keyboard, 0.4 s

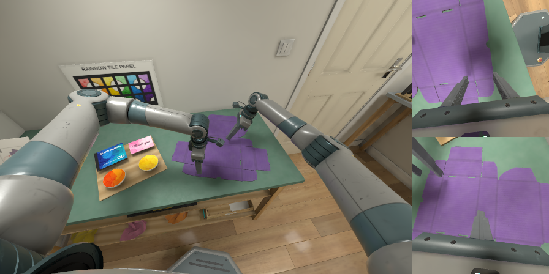R 131 604 578, -44 90 -5, 15 13 98, 0. L -25 605 398, 0 100 4, -14 4 -99, 74. Base. Head 9 46. Camera 652, 0 72 69, 100 0 0

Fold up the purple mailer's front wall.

R> a34 f21 w7 k1 j6 L> d35 f14 s9 i1 z22
